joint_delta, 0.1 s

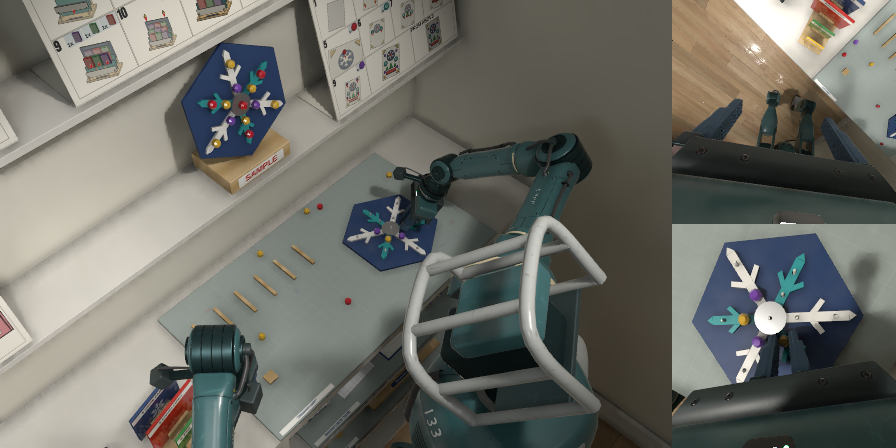R joints 64 108 -103 93 119 -34 -47, 274 -611 37, 38 8 -92, 21 -98 0, 15. L joints 112 32 -77 99 -67 110 -107, 401 115 388, 0 0 -100, 0 -100 0, 110. Torso joints 366. Base. Camera 139 481 1354, 18 -61 -77, -96 -27 -1

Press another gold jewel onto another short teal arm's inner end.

R496500504503491503508515 B500500500
